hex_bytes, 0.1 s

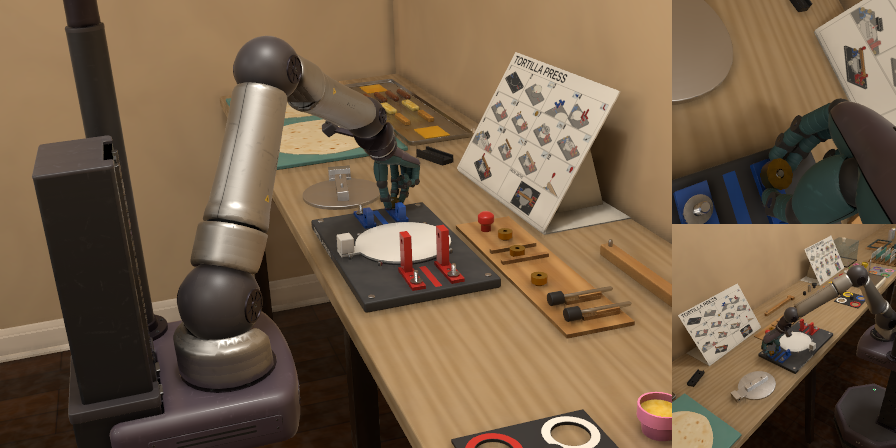R 73 636 1625, 0 100 -1, 55 1 84, 23, tips 15 28 124, 24 66 126, 6 66 125, -10 40 66, -22 39 59. Base. Camera 682, -3 39 92, 100 7 0

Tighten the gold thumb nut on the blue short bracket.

8008008007EF804822EE48008008008008008008008197F4800800800800800800800800800
